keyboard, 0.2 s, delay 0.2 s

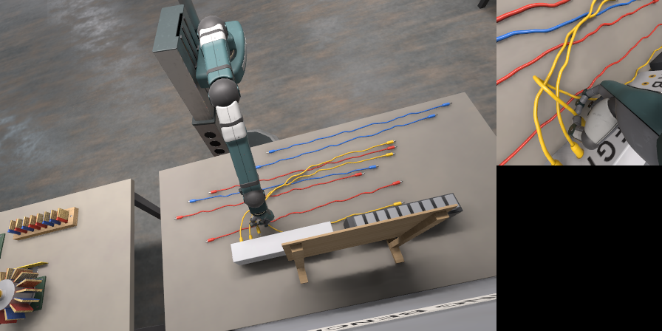R -177 1143 273, -52 75 -41, 76 62 18, 0, tips 18 35 107, 22 51 108, 7 45 63. Base. Camera 2004, -17 89 43, 98 18 0

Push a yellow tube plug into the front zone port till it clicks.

> d3 s3 k4 e1 l1
